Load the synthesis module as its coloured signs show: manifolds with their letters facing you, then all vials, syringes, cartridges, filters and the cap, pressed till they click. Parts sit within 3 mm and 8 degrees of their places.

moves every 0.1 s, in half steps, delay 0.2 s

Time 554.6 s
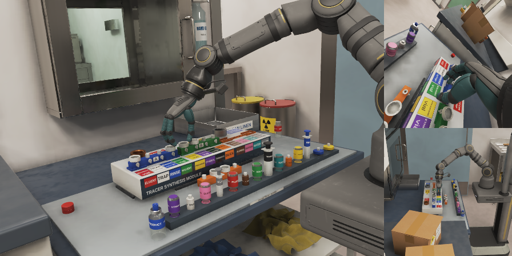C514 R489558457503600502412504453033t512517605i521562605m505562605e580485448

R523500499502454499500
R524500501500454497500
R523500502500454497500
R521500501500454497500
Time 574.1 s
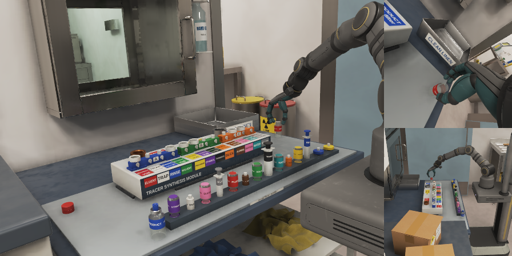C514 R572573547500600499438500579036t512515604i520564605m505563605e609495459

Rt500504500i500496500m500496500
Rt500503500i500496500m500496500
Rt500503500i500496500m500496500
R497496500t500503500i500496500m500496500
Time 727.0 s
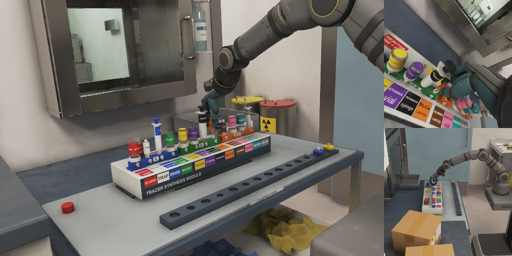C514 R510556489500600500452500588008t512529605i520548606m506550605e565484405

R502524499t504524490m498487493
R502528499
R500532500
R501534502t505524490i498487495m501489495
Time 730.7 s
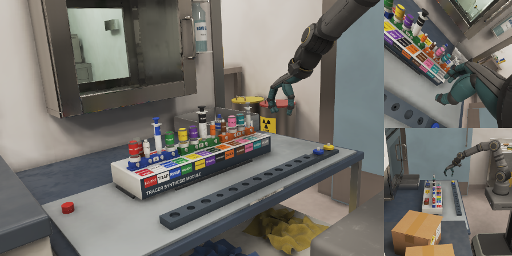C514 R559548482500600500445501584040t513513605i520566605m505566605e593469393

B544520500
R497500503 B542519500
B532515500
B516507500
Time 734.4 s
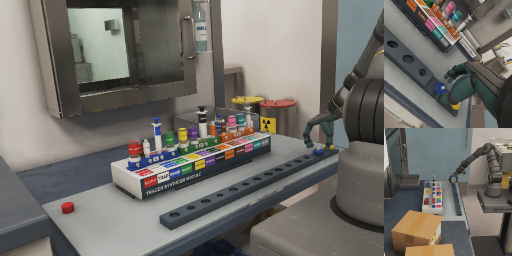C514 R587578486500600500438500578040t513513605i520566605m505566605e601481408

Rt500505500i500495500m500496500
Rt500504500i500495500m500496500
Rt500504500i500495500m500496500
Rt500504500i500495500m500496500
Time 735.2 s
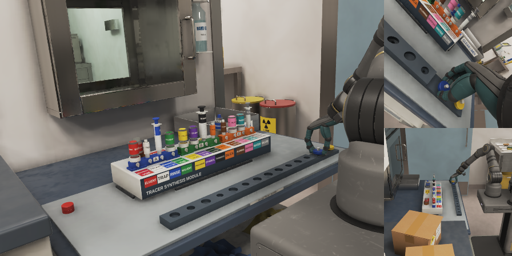C514 R587581486500600500438500578024t513520605i521556606m505558605e602482409

Ri499495498m500496498
R498498501t501512497i499493498m500494498
R498486501i499493499
R497466503
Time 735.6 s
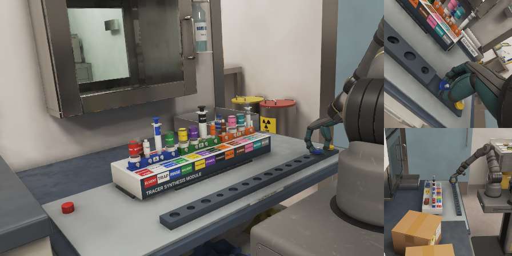C514 R587581486500600500438500578023t513522604i520557605m505558605e602482409

R487436506
R472410510
R450398518
R432396525
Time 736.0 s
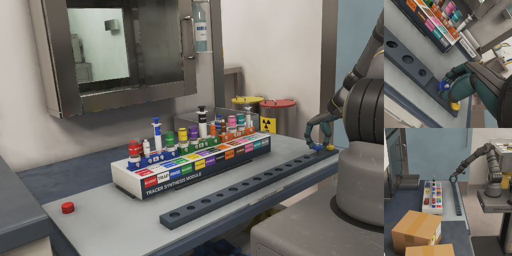C514 R586576487500600500438500579022t513522604i520556605m505558605e600480407

R420400532
R414404535
R410408536
R406416537
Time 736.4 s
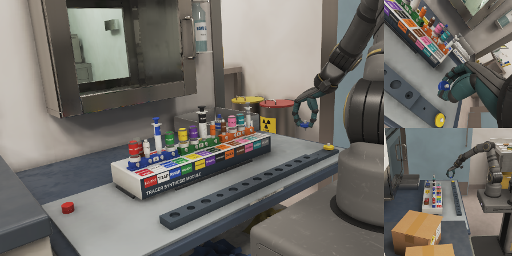C514 R576558490500600500438500578022t513522604i520556605m505558605e590473404

R395432540
R388454543
R382476546
R381490547
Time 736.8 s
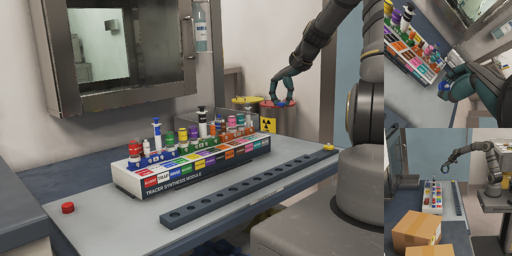C514 R560543496500600500438500579022t513522604i520556605m505558605e582471404

R379496548
R379500548
R383506547
R389514542
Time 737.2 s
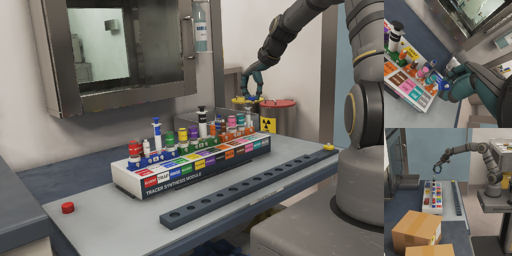C514 R540540504500600499438501578022t513522604i520556605m505558605e575475412

R412522534
R437530524
R467530514
R487526506
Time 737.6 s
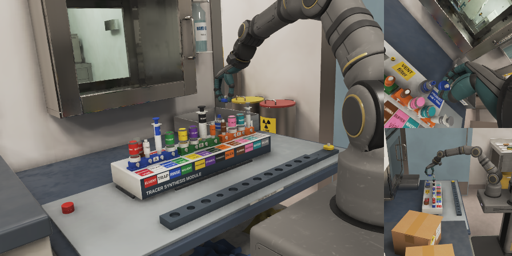C514 R521542511500600499438501578022t513522604i520556605m505558605e566482420

R498516501
R500510500
hold
R500502500
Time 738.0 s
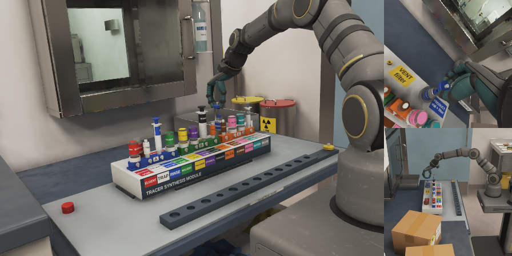C514 R516547513500600500438500579022t513522604i520556605m505558605e563485423

hold
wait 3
R502498499
hold
hold
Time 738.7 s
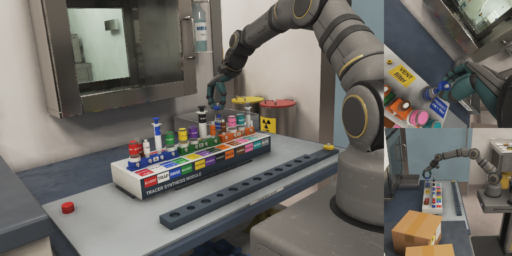C514 R516548513500600500438500579022t513522604i520556605m505558605e563485423

R501500502
hold
hold
R500506500
R502512499
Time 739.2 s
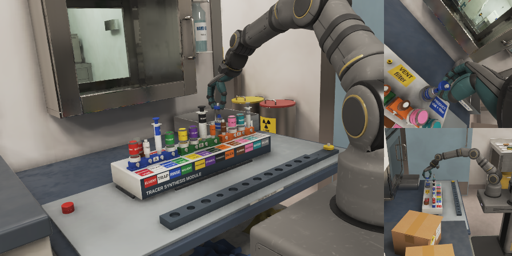C514 R517548513500600500438500579022t513522604i520556605m505558605e563485423

R503518500
R501518502
R501514502
R500508500
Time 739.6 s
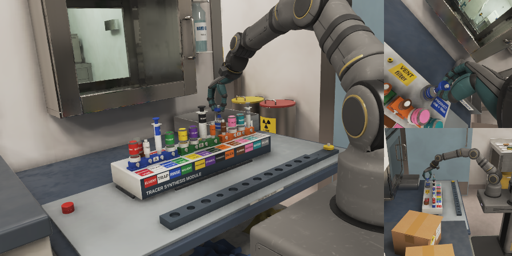C514 R517550513500600500438500579022t513522604i520556605m505558605e563485423

hold
R500502500
hold
hold
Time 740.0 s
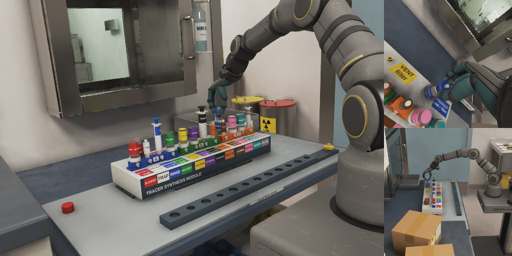C514 R517551513500600500438500579022t513522604i520556605m505558605e564486424

R500500500t500506499i500497499m500497499
Rt500501500i500500501m500499500
R500498500t500499500i500501500m500501500
R500496500t500499500i500502500m500502500
R501484502t500498500i500502500m500503500
R501472502t500502500i500497499m500499500
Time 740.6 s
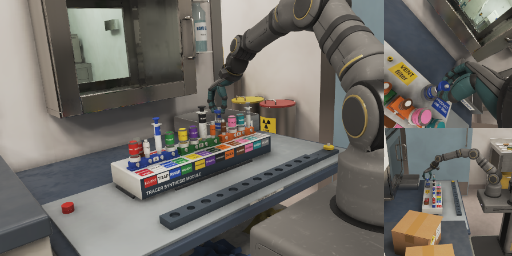C514 R517551513500600500438500579025t513520604i520557606m505559605e564486424

R501472502t500507499i499494499m500496500
R500482500t501512497i499492498m500494498
Rt500501500i500499500m500499500
Rt500501501i500498501m500497501
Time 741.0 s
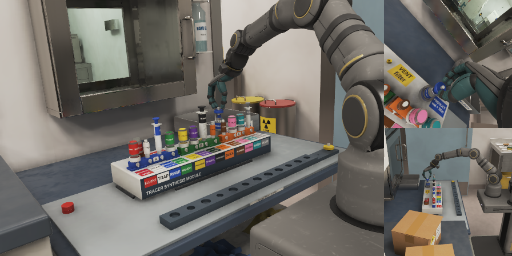C514 R517547513500600500438500579020t513524604i520554605m505558605e563485423

R500502500
Rt500502500i500498500m500496500
R500504500i500498499m500498499
Rt500507498i500496499m500497499
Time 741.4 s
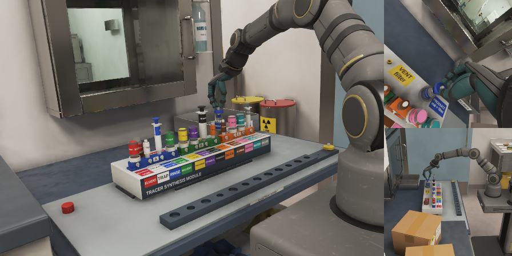C514 R517547513500600500438500579014t513526604i520551606m505554605e563485423

R500502500t500499500i501500500m501500500
R500502500t500503500i500499500m500498500
R500506500t501506498i499497499m500496499
R500512500t501510497i499496498m499495498
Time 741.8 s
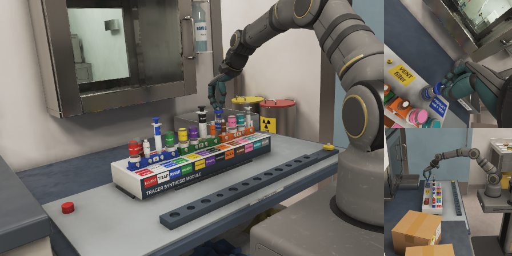C514 R517547513500600500438500579009t513529604i520549605m506552605e563485423

R500518500t499496501i500503501m500501501
R501524502
R501526502t499492503i501505502
R501532502t499492503i501505502
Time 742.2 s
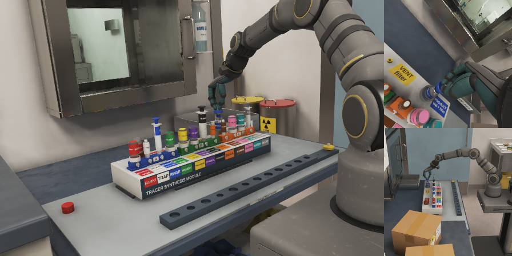C514 R517549513500600500438500579003t513533603i519547604m505549604e563485423

R501534502t499491503i501506502m500503502
Rt499490502i501507502
Rt498489502i502508502m501504502
Rt498488502i502509502
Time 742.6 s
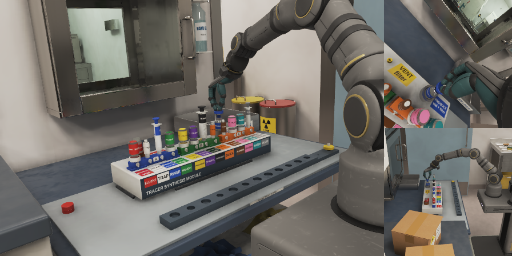C514 R517549513499600501438499579003t513532603i519547604m505549604e564485423

Rt498488503i502510503m501505503
R501530502t498484503i502514503m500509503
R501518502t498481502i501517502m500513503
R500506500t499481501i501517501m500514502
R500502500t501498500i501515501m500512502
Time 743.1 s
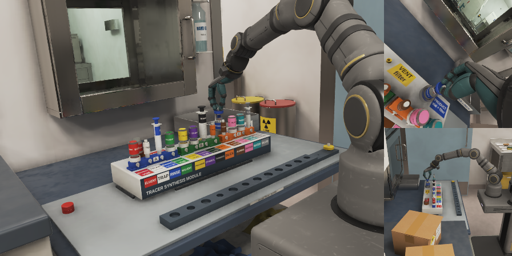C514 R517549513499600501438499579009t513529604i520550605m506550605e564486423

R500502500t501506499
R500500500t501509499i500496500m500506502
R503498500t501501499i499496499m500509501
R513486497t500494500i499500499m500513500
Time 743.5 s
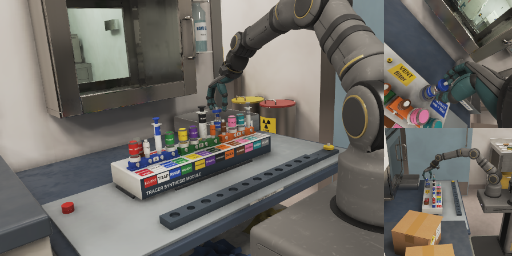C514 R517549513500600500438500579035t512516605i521567606m505560605e564485423

R529472494t500493500m500512499
R559456487m500501499
R587454480m500494499
R607464476m500493500
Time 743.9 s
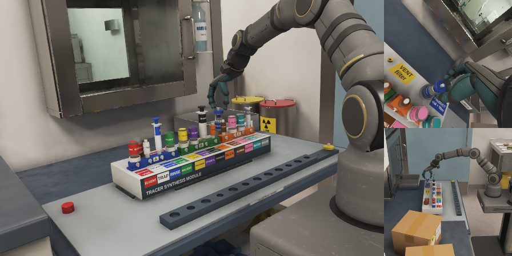C514 R519547513500600500438500579041t513515605i520565605m505572606e565484422

R618480473
R622496472
R623504473
R620518473
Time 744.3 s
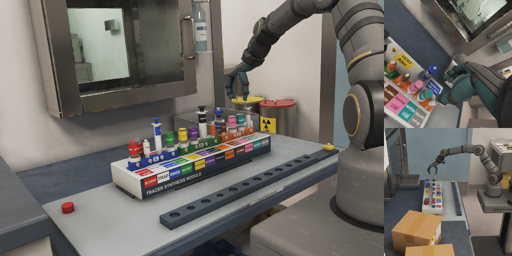C514 R535540509500600500438500579040t513513605i520566605m505566605e573478416

R616534474
R609552475
R605566476
R600576477
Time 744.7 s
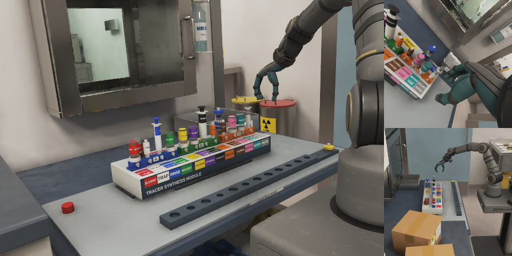C514 R556543504500600500438500578040t513513605i520566605m505566605e581475411

R599578478
R599580478
R597578479
R597578479e563536505
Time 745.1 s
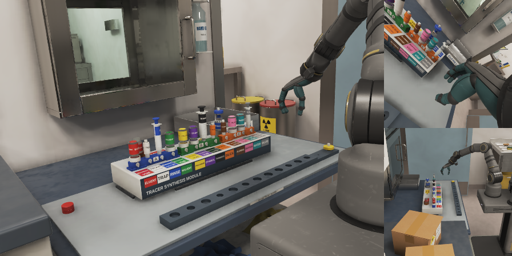C514 R574555500500600500438500578040t513513605i520566605m505566605e590477410

R591574479
R576562482
R555546485
R530526493
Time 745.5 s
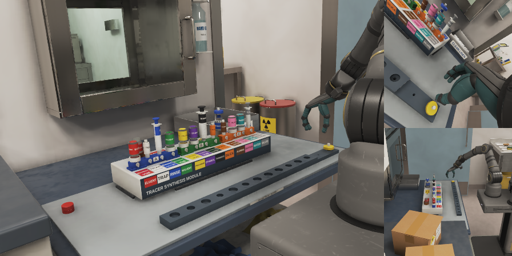C514 R591568497499600500438500578040t513513605i520566605m505566605e600482411

R513512497
hold
hold
R498500501
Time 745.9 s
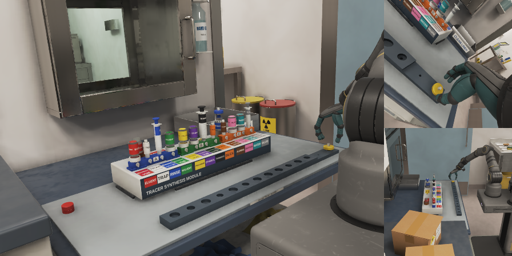C514 R598574495499600500438500578040t513513605i520566605m505566605e605486411

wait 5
R498500501
hold
hold
R497512500
R496524498
R494532499
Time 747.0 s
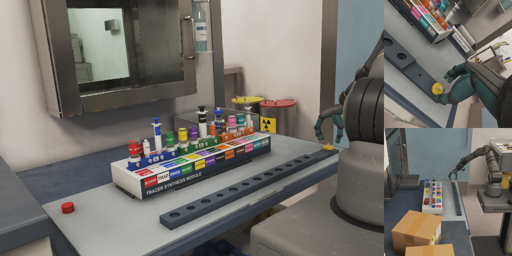C514 R598575495500600500438500578040t513513605i520566605m505566605e605486411

R497530500t500502500i500497500m500497500
R497520500t500505500i500495500m500495500
R500512500m500495500
Rt500505500i500495500m500495500
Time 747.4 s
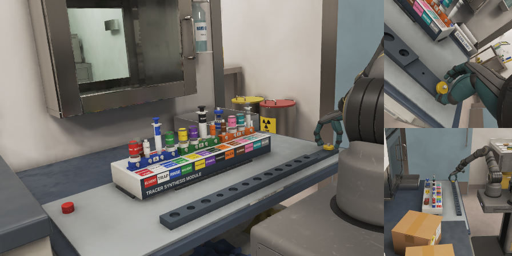C514 R598580495500600500438500578038t513514605i520564605m505564605e606488413

Rt500504500i500495500m500495500
Rt500505500i500495500m500495500
Rt500505500i500495500m500495500
Rt500500499i500495500m500500499
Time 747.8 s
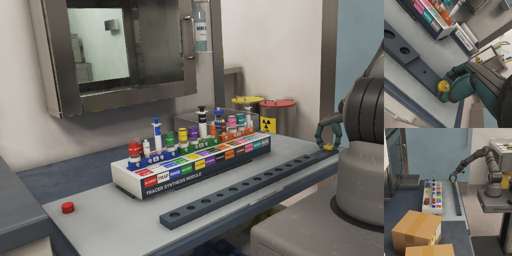C514 R598581495500600500438500578026t513519605i520558605m505558606e606489413

Rt500505499i500499500m500497499
Rt501511497i499498499m500496498
Rt501511498
Rt501509498i499497499
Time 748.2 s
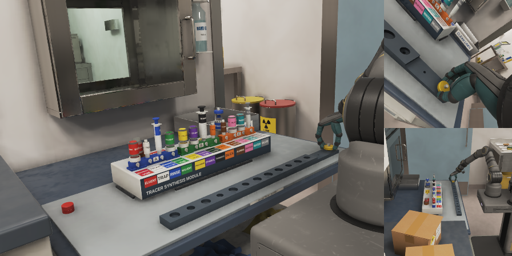C514 R598581495500600500438500578024t513520605i520556606m505557605e606489413

R498496501t501509498i500495498m500494498
R497484500i500495499
R496464501
R484432503500502500500t500510498
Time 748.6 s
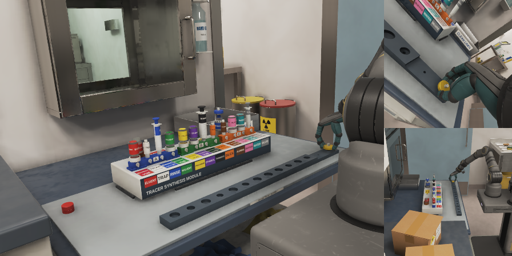C514 R598580495500600500438500578023t513521604i520556605m505557605e606489413

R468406508500506500500
R443392513500512500500i499495499
R423392517500516500500t501511498
R412396519500518500500
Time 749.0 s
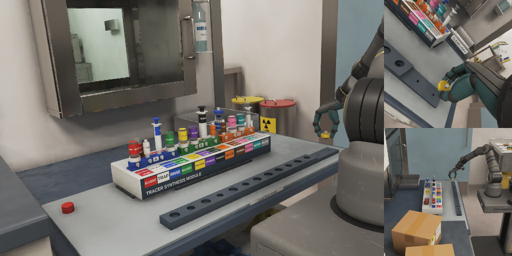C514 R595569496500600500440500580023t513521604i520556605m506557605e603484411

R404400519500518500500t501512497i499495498m499493498
R399406519500520500500t501513497i499494498
R393414518500522500500
R383436516500524500500
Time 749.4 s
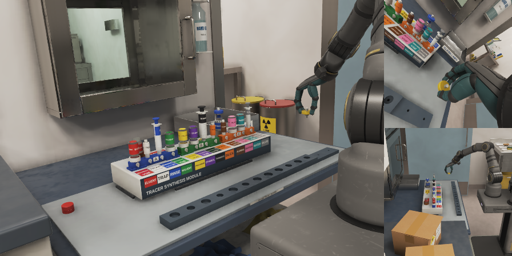C514 R580551499500600500448500586023t513521605i520556605m505557605e591474406

R375458515500526500500
R367480514500526503500
R364490511501528502500
R363498507501528502500
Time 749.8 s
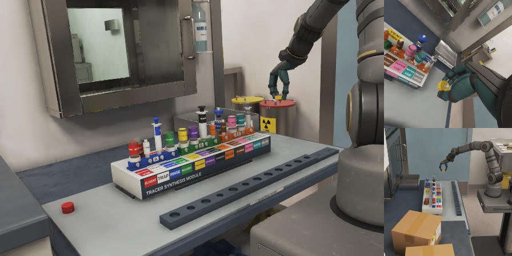C514 R560540501500600500461500592022t513521605i520556605m505557605e579470404

R364500501500528500500
R362500497498528501500
R363500491500528500500
R364502486501528502500
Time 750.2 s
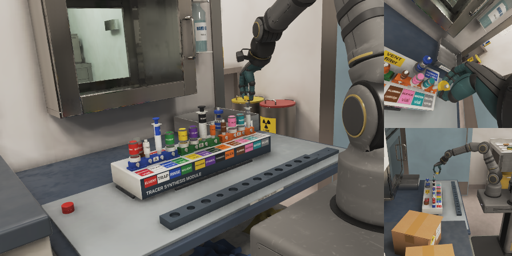C514 R536540502500600500477500597022t513521605i520556605m505557605e568470405

R364512480501528502500
R373532475501528502500
R382556473500526500500
R392576470500524500500
